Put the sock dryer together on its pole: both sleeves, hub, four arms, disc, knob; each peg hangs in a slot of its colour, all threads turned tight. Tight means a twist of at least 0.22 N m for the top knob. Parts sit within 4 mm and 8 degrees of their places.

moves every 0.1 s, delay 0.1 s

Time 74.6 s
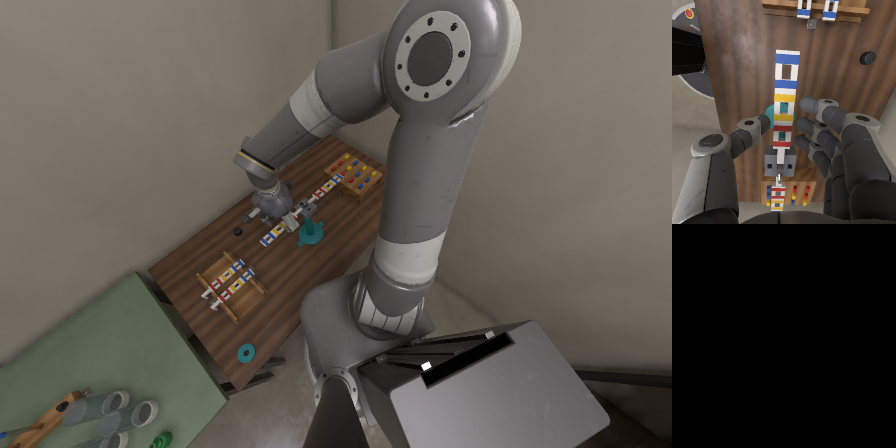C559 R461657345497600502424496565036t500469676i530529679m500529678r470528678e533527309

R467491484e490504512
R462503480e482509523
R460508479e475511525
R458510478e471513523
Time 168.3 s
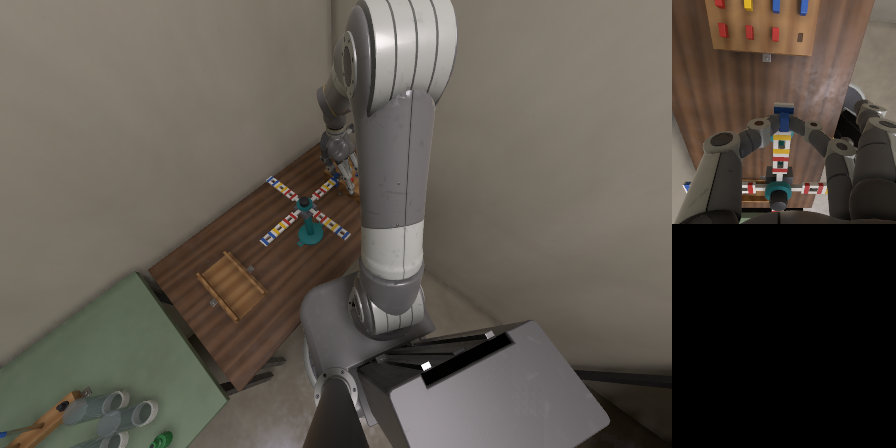C559 R507659398502600499576498435011t500482675i530601674m500517677r470594676e522532320

Rt500496500m500503500
Rt500493500i500512493m500506500r500514493
Rt500494501i500513491r500517491
Ri500513492m500504501r500521488
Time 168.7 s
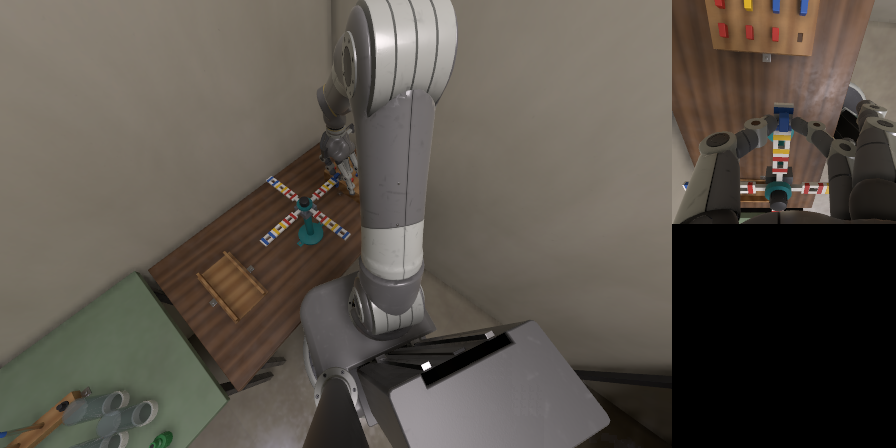C559 R507659398502600499576498435022t500477675i530608670m500522677r470604671e522532320

Ri500510493r500515490
R500498500t500498500i500512490r500512491
R500489500r500509493
R502481501t500499500i500505496
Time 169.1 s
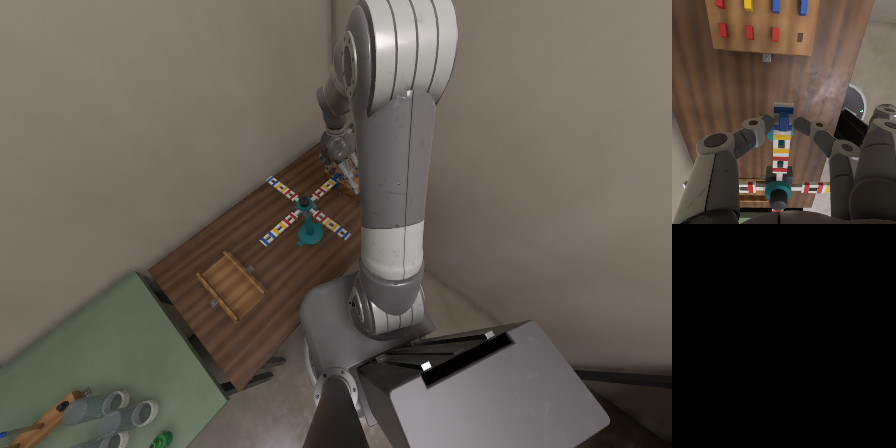C559 R507657398502600499576498435026t500474676i530618662m500524678r470621660e523532319

R509480507i500503497
R519487516r500501499
R530505526500500501500i500505496
R537522531i500507494e512515529
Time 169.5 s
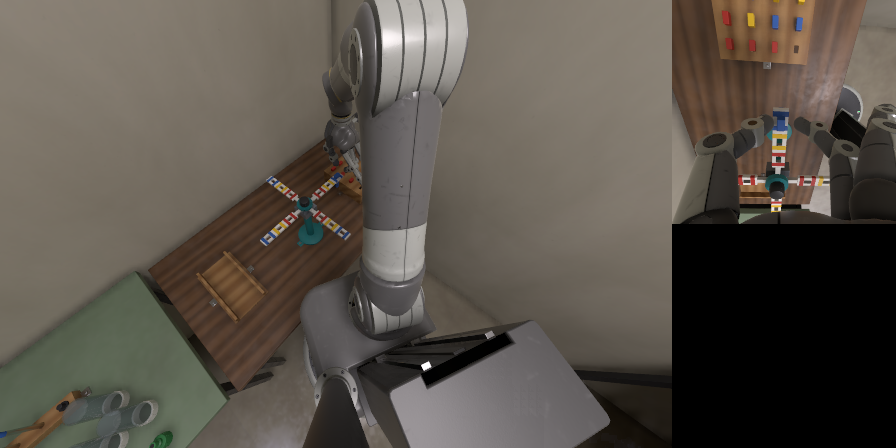C559 R515652405501600499576498435027t500474676i530618663m500524678r470624657e525533321

R538530532501500501500
R538532532502501502500
R537533531
R537533531502500501500
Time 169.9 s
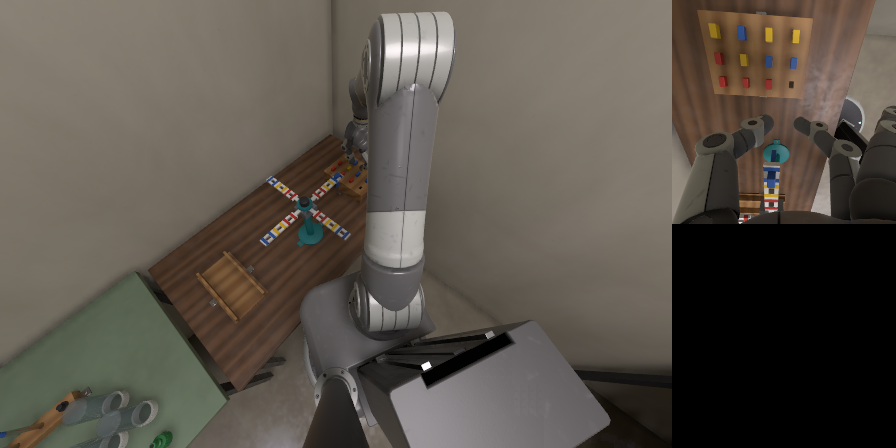C559 R532666419499600500575500434027t500474676i530625657m500524678r470625657e531542337

R537534531502500501500
R536535529502501501500
R531535526502501501500e521529526
R525535521502500501500
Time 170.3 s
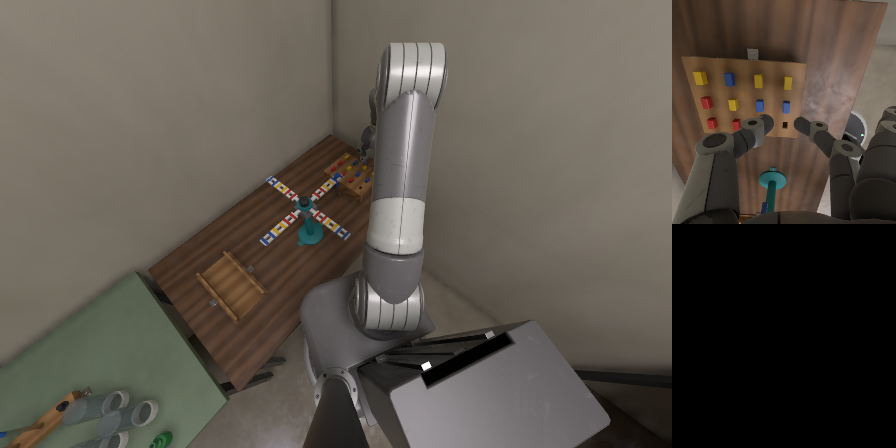C559 R547681431498600501575502434027t500474676i530625657m500524678r470625657e539555350

R516534513
R507532507502500500500
R501525503
R500518500
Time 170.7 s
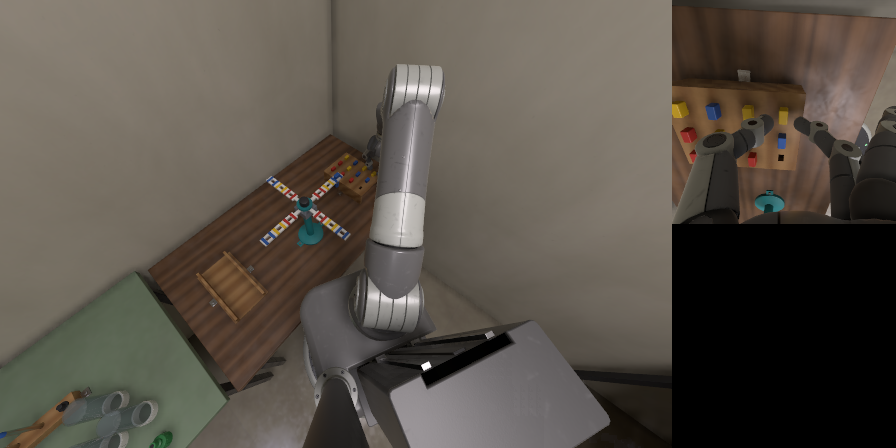C559 R552695435497600502575504434027t500474676i530625657m500524678r470625657e542565357

R500509499
hold
R499502500
Rm500502500
Rt500504500m500497500
Rm500496500
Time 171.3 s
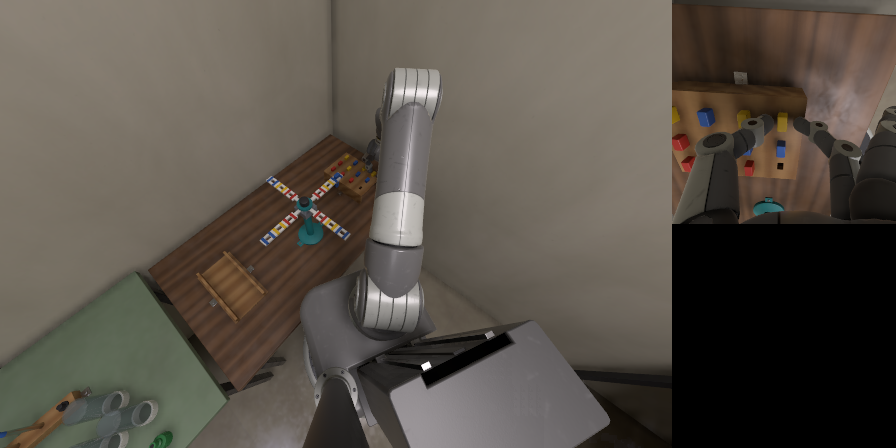C559 R552697435497600503575504434026t500474676i530625657m500523677r470625657e542566357

Rt500505500
Rt500505500m500496500
Rt500504500m500496500
Rt500504500
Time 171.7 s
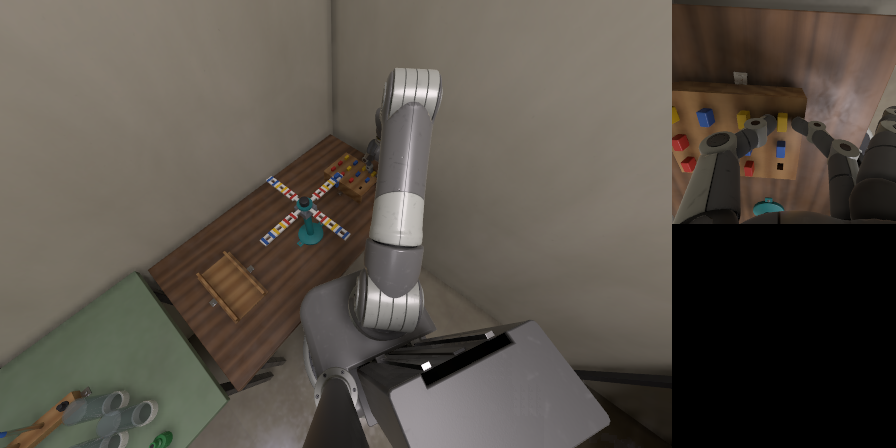C559 R552697435498600503575504434017t500479676i530625657m500520677r470625657e542566357

Rt500505500m500497501
Rm500497501
Rt500499500m500496501
Rt500504498i500499501m500494497r500499501
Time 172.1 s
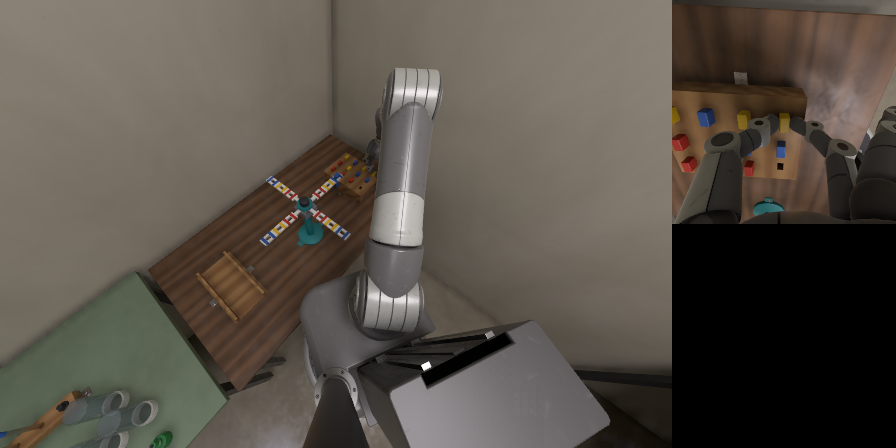C559 R552697435497600503575504434011t500483676i530625657m500517678r470625657e542565357

Rt500512495i500496503m500481492r500494505
Rt500521491i500492506m500471485r500493506
R499499500t500522489i500492507m500470484r500493506
R499489499499500499500t500522490i500492506m500470484r500492506
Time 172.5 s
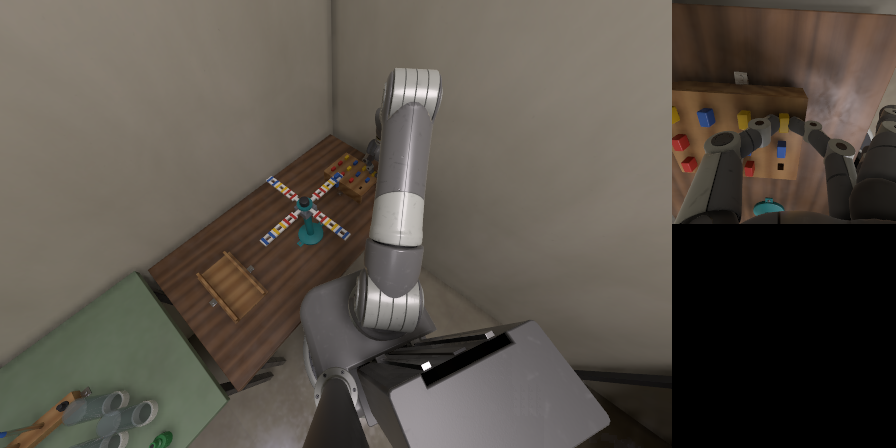C559 R552697435497600503575504434008t500484675i530619662m500515677r470620661e542566357

R499475500498500498500i500492506m500469484r500492506
R499461501497500497500i500492506r500492506
R497452499496500496500i500497502r500492505
R487449490497500496500r500492505
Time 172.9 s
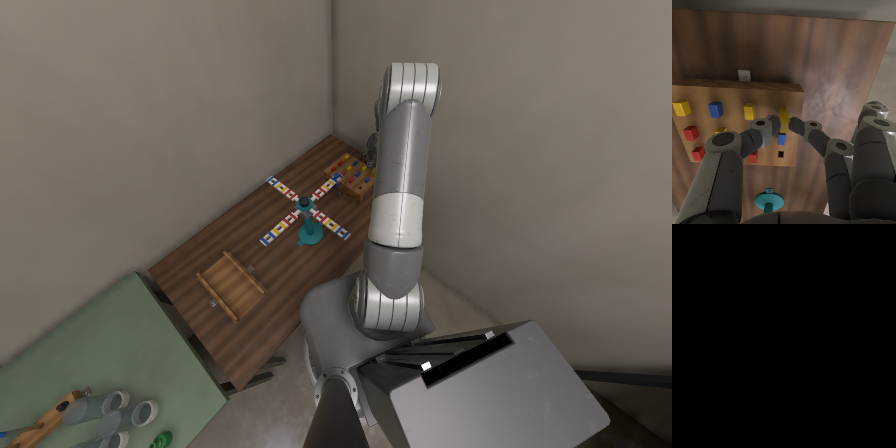C559 R551684435501600499575499434007t500484675i530607671m500515677r470611668e538559353

R476450480497500497500e485468473
R468454471i500499501r500493504
R464459468i500497502
R462462466
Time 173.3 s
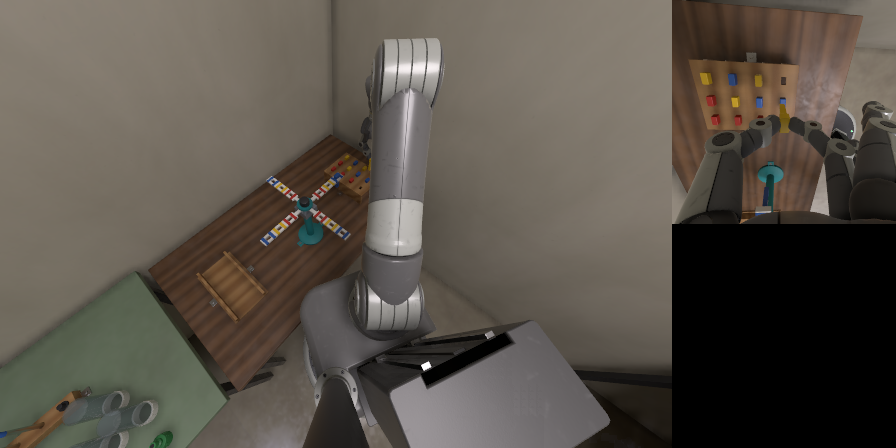C559 R541664425504600497575495434007t500484675i530608670m500515677r470602673e531545339

R460462465i500499500r500497501
R460463464
R461464464i500499500r500498501
R461465464499499500500i500496502r500496501
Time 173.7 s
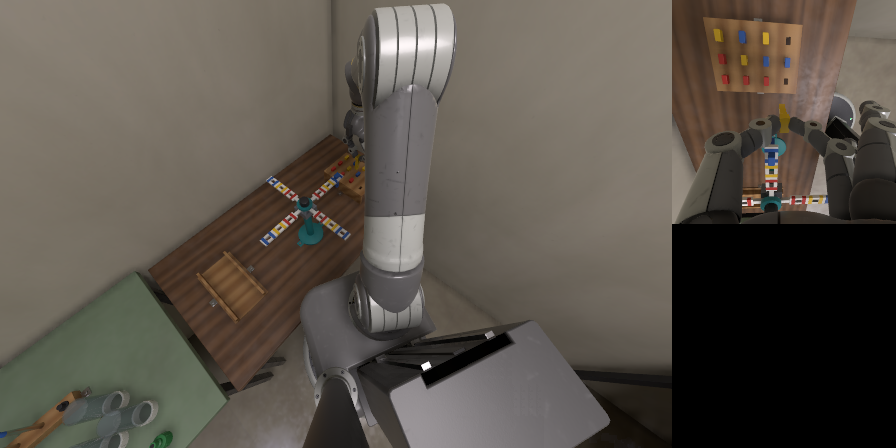C559 R524648410504600497575495434007t500484675i530605671m500515677r470598675e525533322

R460466464i500494503
R460471465
R463481467i500495502
R472501475
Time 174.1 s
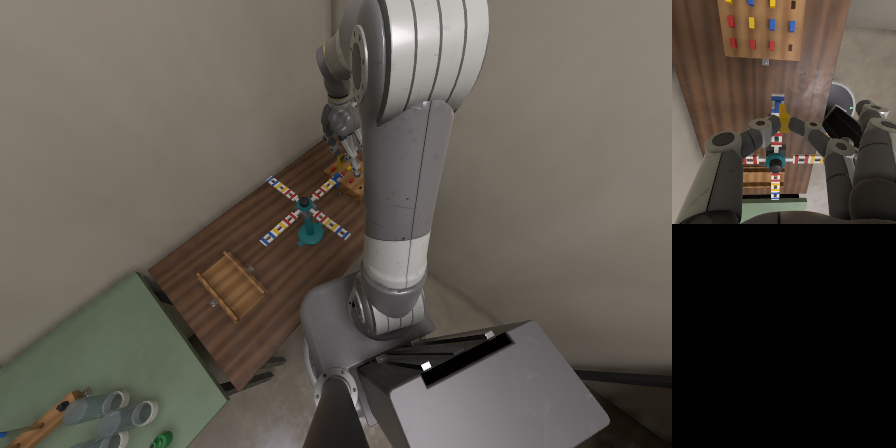C559 R506634395504600498576495435007t500484675i530600674m500515677r470594676e524526307

R482518483i500496502
R491523493
R497519498
R500510499
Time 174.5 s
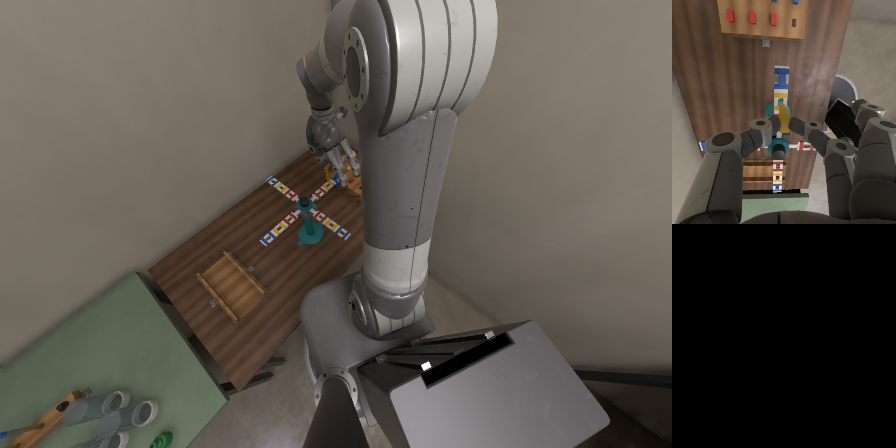C559 R500641389505600497576494435007t500484675i530596676m500515677r470594676e522527307

hold
hold
hold
R500504502499500499500
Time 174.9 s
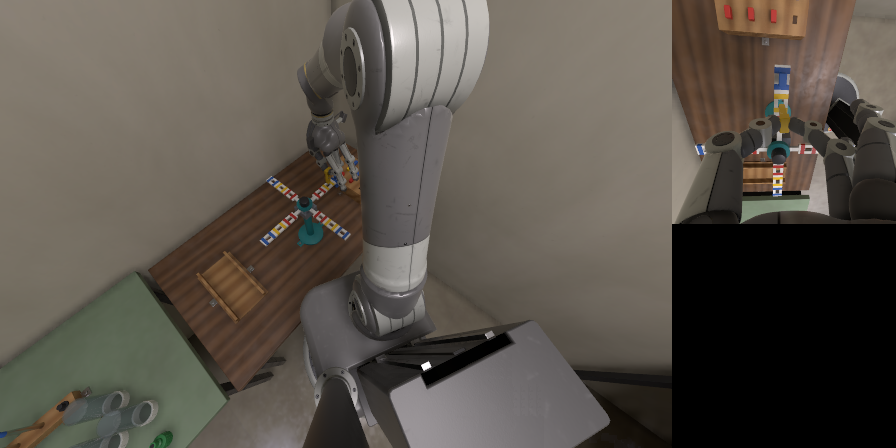C559 R500642389504600497576494435007t500484675i530595676m500515677r470594676e522527307

R499507503498500498500
R499508503
R500507501
R500508499
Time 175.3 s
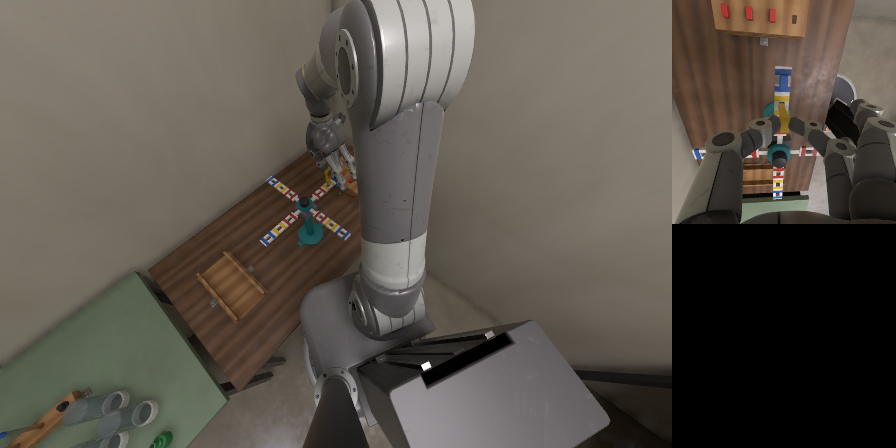C559 R499645389506600495575492435007t500484675i530595676m500515677r470594676e521528311

R500511500500500500500
R500516500
R500519500
R500519500e500505510
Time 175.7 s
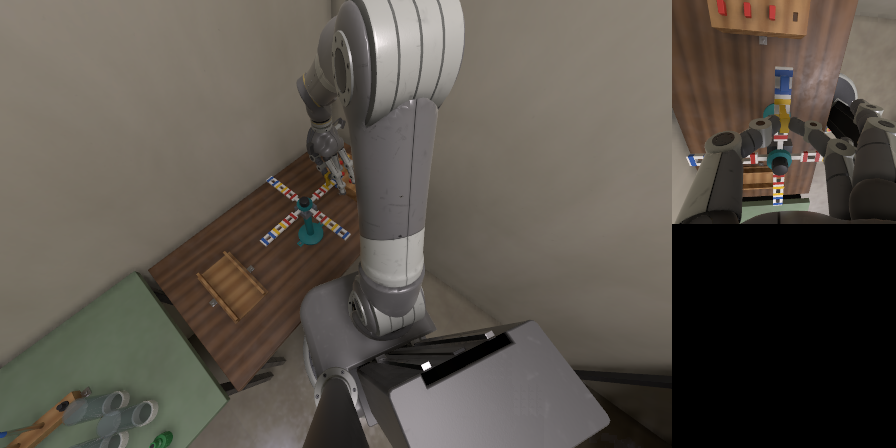C559 R499651389506600494575492435007t500484675i530595676m500515677r470594676e519530314

R500518500
R501514499
R500509500
R500505500
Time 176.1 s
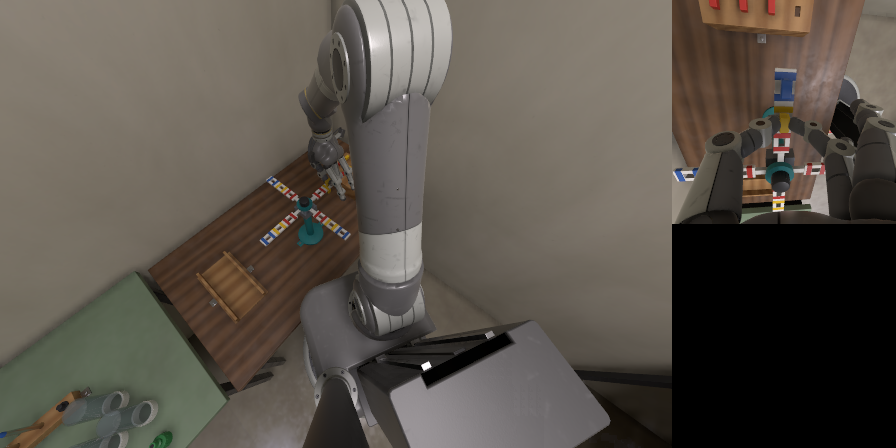C559 R499658389506600494575492435007t500484675i530595676m500515677r470594676e519531317

hold
hold
hold
Rt500511496m500483493
Rt500501500m500499500
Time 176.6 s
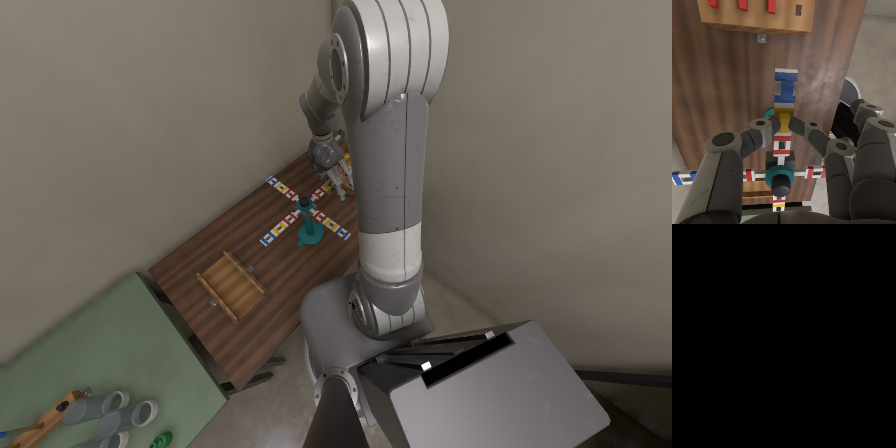C559 R499659389506600495575492435007t500484675i530595676m500515677r470594676e519531317

Rt500499500m500501500
Rt500497500m500502500
Rt500496499m500503499
Rt500492500i500508496m500506500r500509496
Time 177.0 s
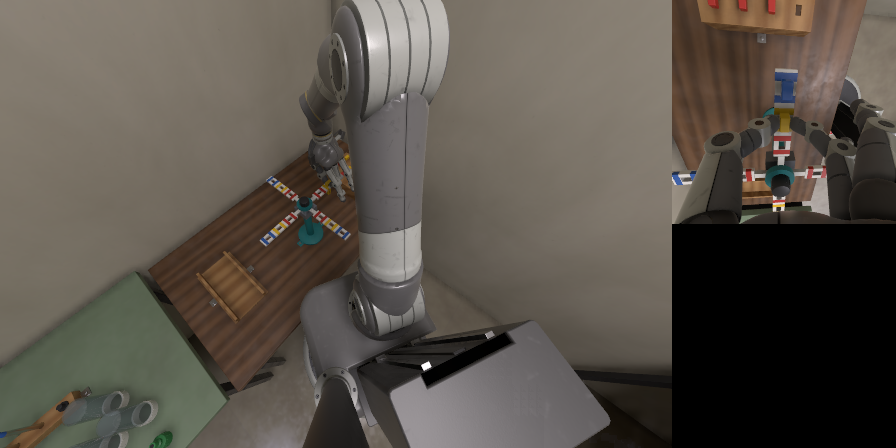C559 R499659389506600495575492435013t500482676i530595676m500518678r470594676e519531317

Ri500517491m500507500r500516492
Ri500522486m500504501r500521488
Ri500519487r500519488
Ri500511491r500514490
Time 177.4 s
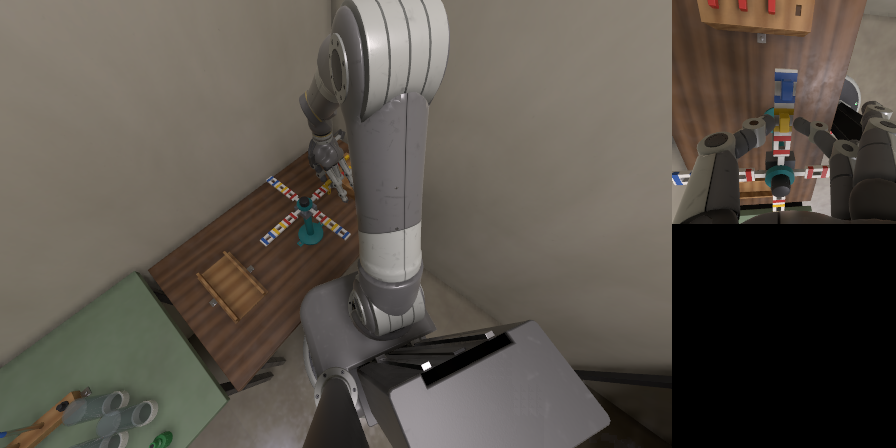C559 R499659389506600495575492435025t500475676i530614666m500524678r470612667e519531317

R500494500t500499500i500508493r500509493
R500482500r500504496
R505476507i500505496r500503497
R514479520500500501500m500501500r500503497
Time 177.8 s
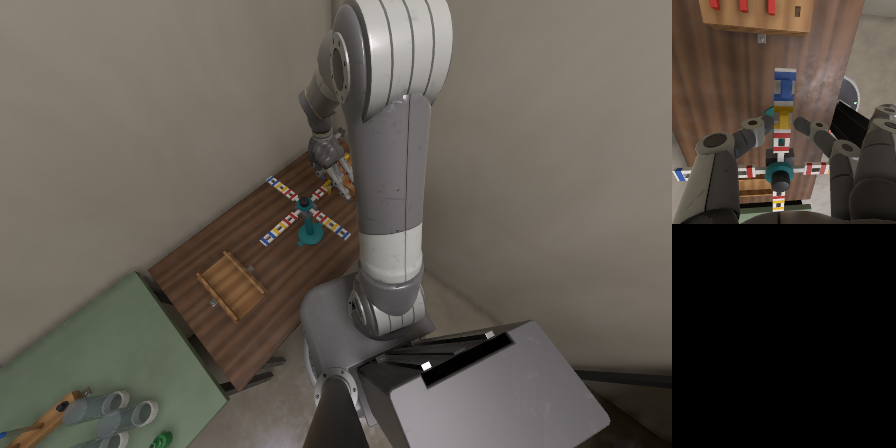C559 R500654390506600495576492435026t500474676i530619662m500524678r470622660e520530315

R523493533501500502500r500503497
R530509543502500502500i500505496r500505496
R533521547502500502500
R533529546502500503500i500502498
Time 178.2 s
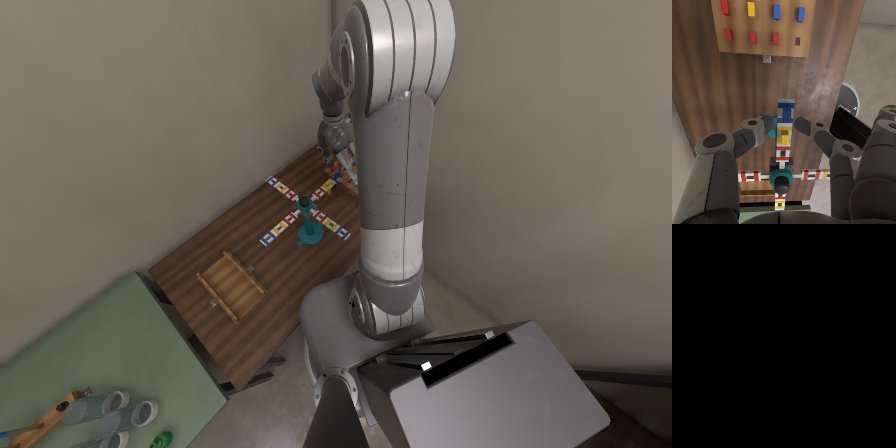C559 R510653405504600496576495435027t500474676i530623658m500524678r470623659e522535326

R530537541503501503500r500501499
R525545535504501503500e514526536
R518551526504500503500e514526532
R512554516504500502500e510525527
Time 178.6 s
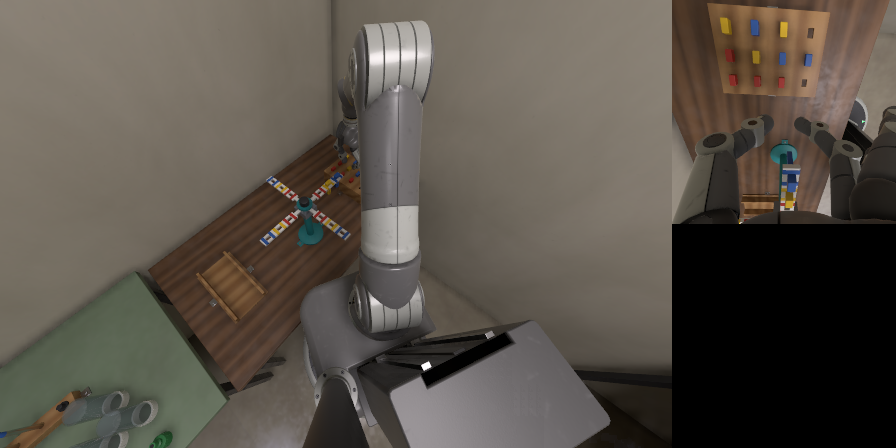C559 R523671422499600499575500434027t500474676i530624657m500524678r470625657e528548343

R505550507503500502500
R501543502
R500535500
R499526500502501500500
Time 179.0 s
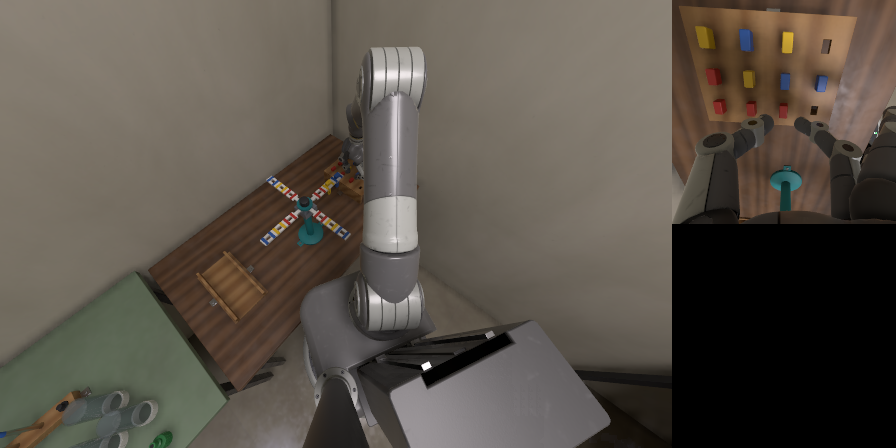C559 R525691425497600501575503434027t500474676i530624657m500524678r470625657e529557352

R499516499
hold
hold
hold
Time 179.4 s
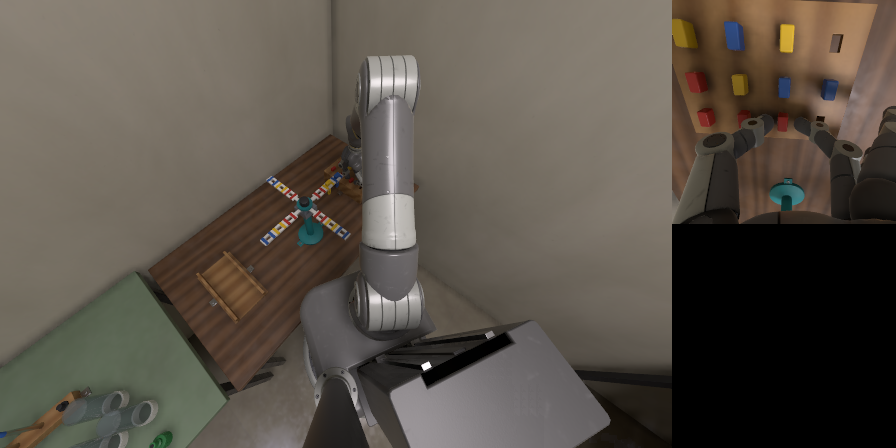C559 R525697425497600503575504434026t500474676i530624657m500524677r470625657e529559353

Rt500505500m500497501
hold
Rm500496501
Rt500505500m500495500
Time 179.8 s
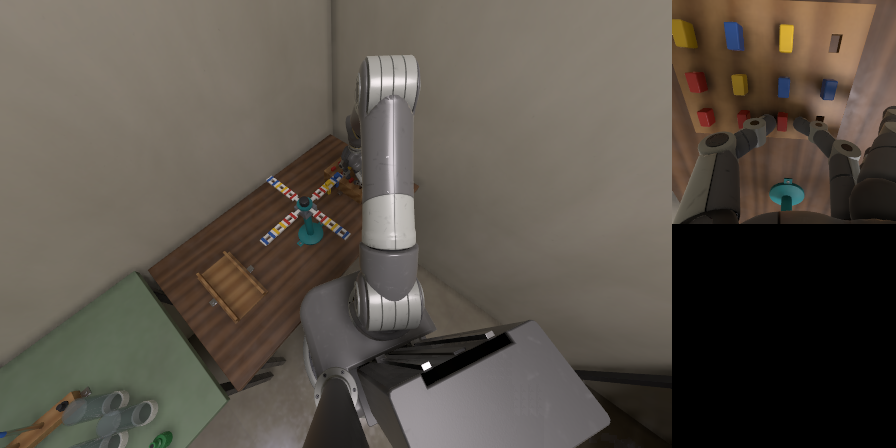C559 R525696425497600503575504434021t500478676i530624657m500522678r470625657e529558353

Rt500505500m500495500
Rt500505500m500495500
R499502500t500505500m500495500
Rm500495500
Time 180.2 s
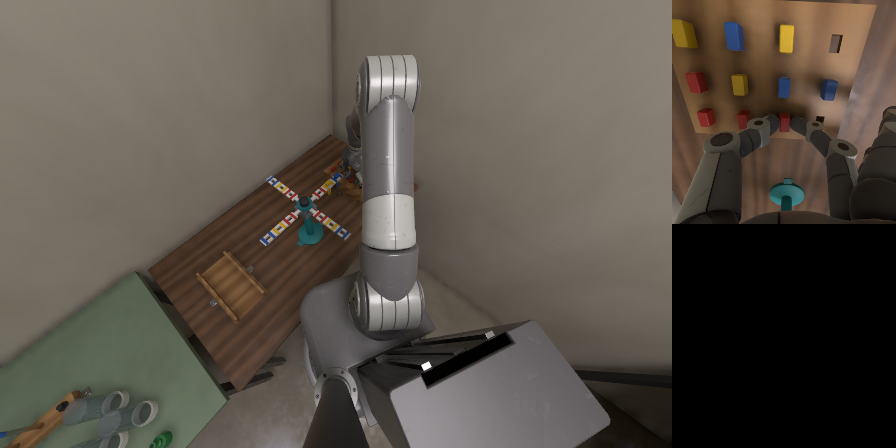C559 R525696426497600503575504434011t500483676i530624657m500518678r470625657e529558353

Rt500501500m500499500
Rt500508497i500497503m500487495r500497503
Rt500516492i500493506m500475488r500493506
Rt500521490i500493506m500468484r500493506
R499495499499500500500t500521490i500492506r500492506
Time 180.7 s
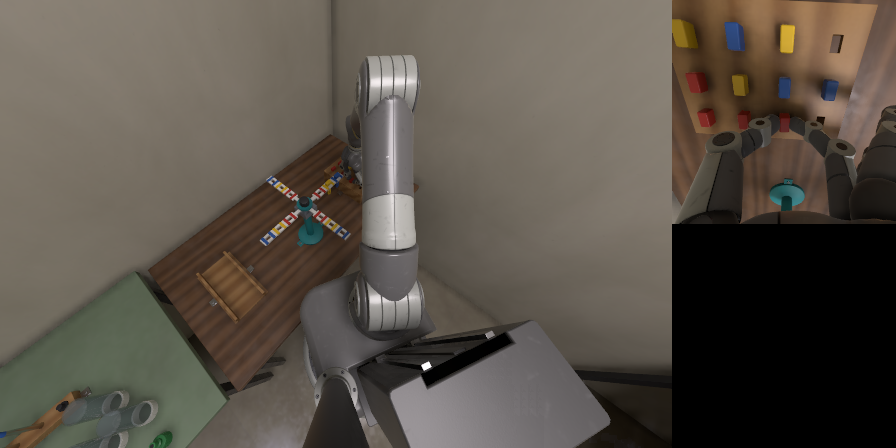C559 R525697426497600503575504434008t500484675i530621661m500516677r470621660e529559353

R499485500498500498500t500521490i500492506m500468484r500492506
R499472501497500497500i500492506r500492506
R499460501497500496500i500492505r500492505
R499451501497499496500i500492505r500492505
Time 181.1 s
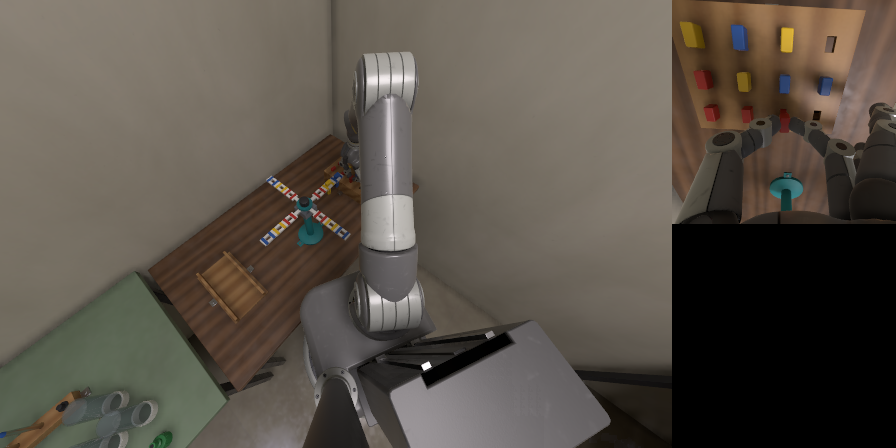C559 R525688425500600500575500434007t500484675i530612668m500515677r470612667e526554349

R499445500497499497500i500492505r500492505e498481482
R500442500498500498500i500492505m500469484r500492505e502481481
R501441500
R497441496
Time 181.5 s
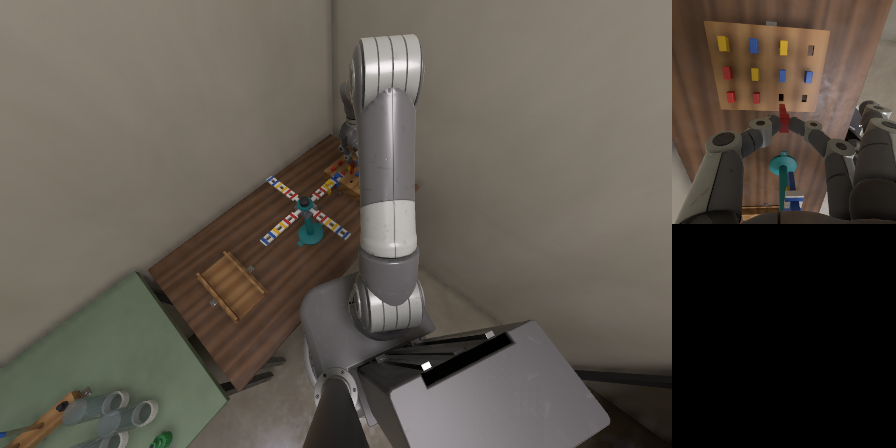C559 R525664425504600497575495434007t500484675i530602673m500515677r470602673e525545340

R492443489
R485449480
R478459469
R471470460
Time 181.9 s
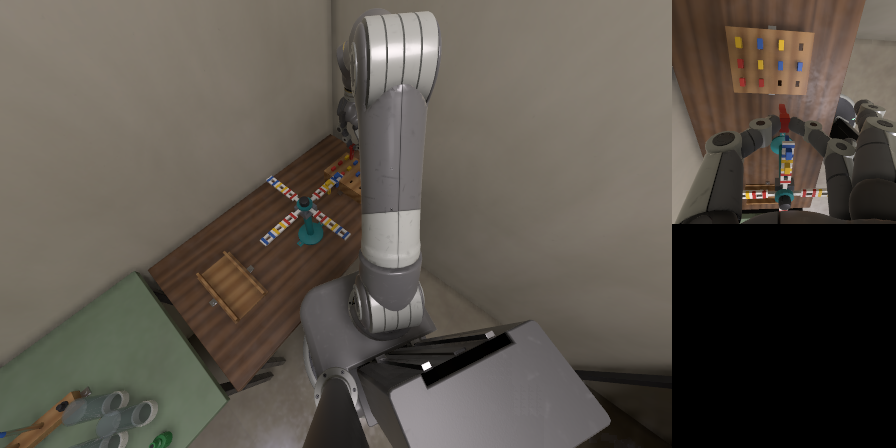C559 R520641419504600497575495434007t500484675i530600675m500515677r470600675e524536326

R468481455
R467489453
R466494452
R467498454
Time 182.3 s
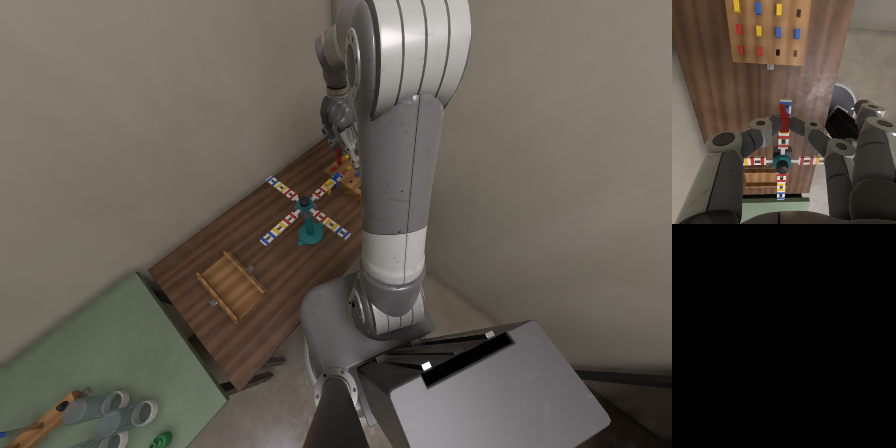C559 R506633399504600498575495434007t500484675i530600675m500515677r470600675e523527309

R470502458
R475508465
R482515474
R489518484
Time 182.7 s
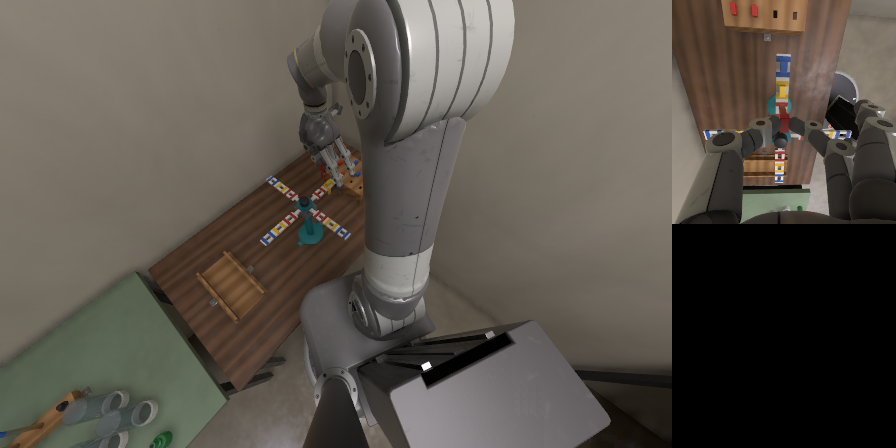C559 R494635382504600497575495434007t500484675i530600675m500515677r470600675e523525300

R495518494
R499513499
hold
hold
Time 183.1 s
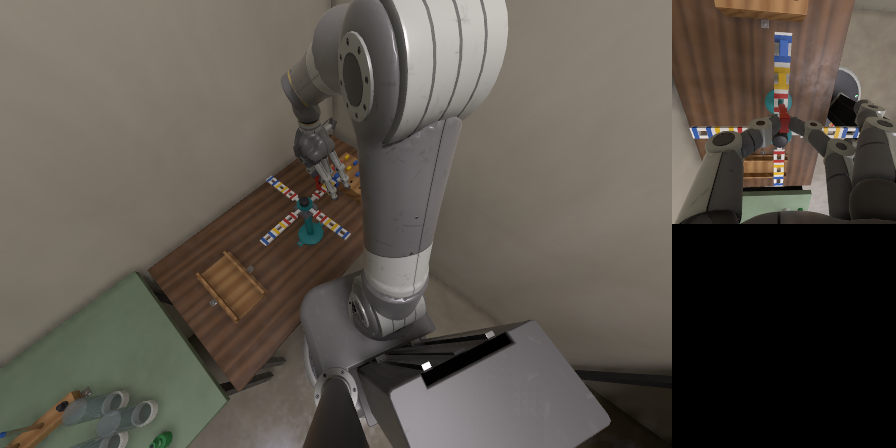C559 R492642379504600497575494434007t500484675i530600675m500515677r470600675e522525302

R500500500
hold
R500502501499500499500
R499505503498500498500
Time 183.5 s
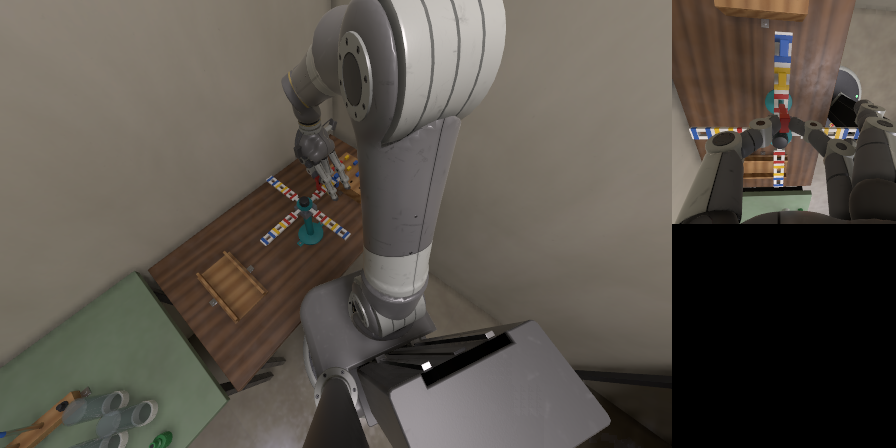C559 R492642380504600496575494434007t500484675i530600675m500515677r470600675e521526302

R499507503498500498500
R499507502
R500507500
R500510499
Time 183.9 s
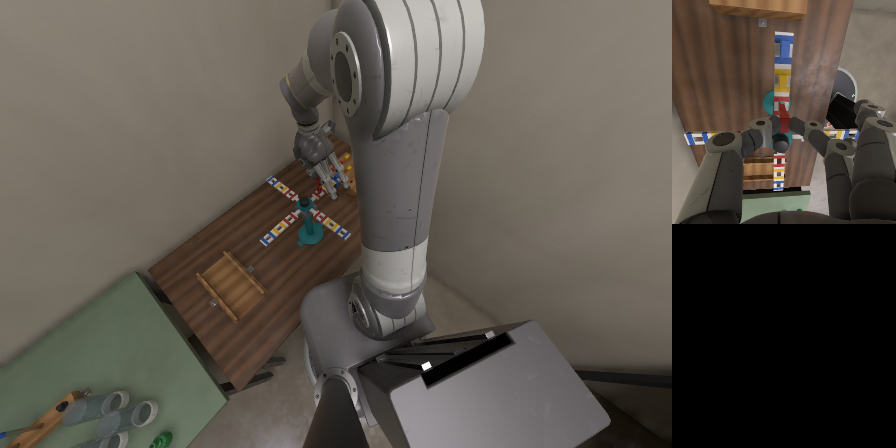C559 R491645380507600494575491434007t500484675i530600675m500515677r470600675e520527306

R500514500
R500517500
R500519500
R500519500
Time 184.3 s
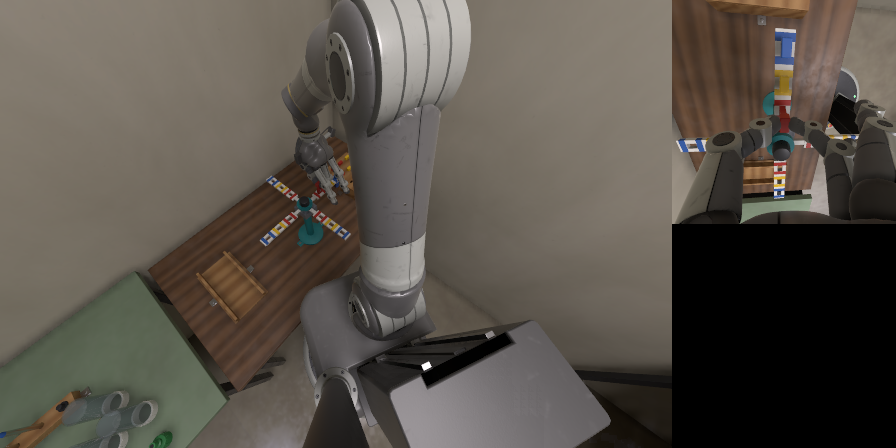C559 R491652380507600494575491434007t500484675i530600675m500515677r470600675e518528309

R500516500
R500511500
R501507500
R501504500
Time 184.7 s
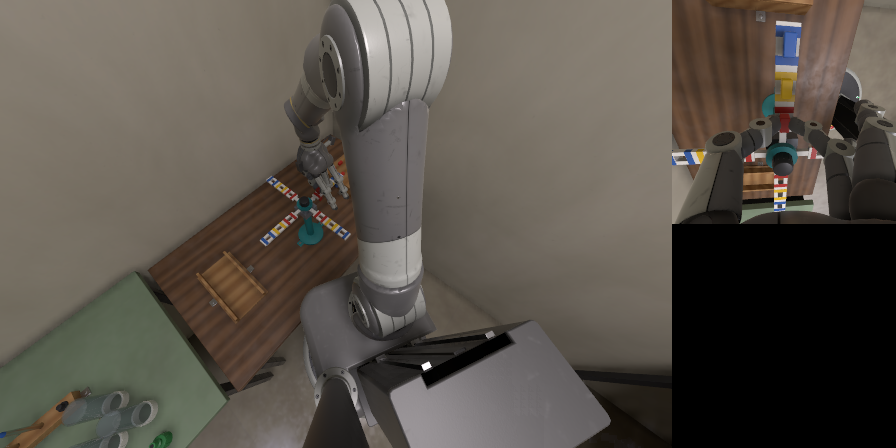C559 R491658380507600494575491434007t500484675i530600675m500515677r470600675e517529312

hold
R500500500
Re504500502
hold
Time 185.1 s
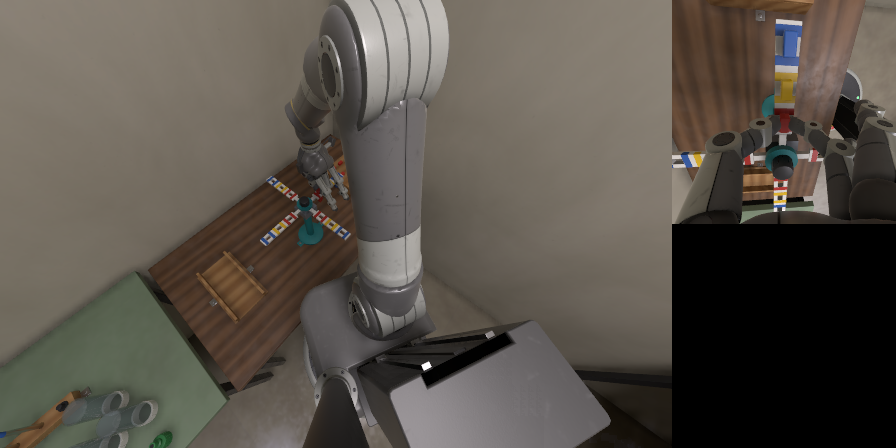C559 R491659380507600494575491434007t500484675i530600675m500515677r470600675e517529312

hold
hold
hold
Rt500511495m500484493
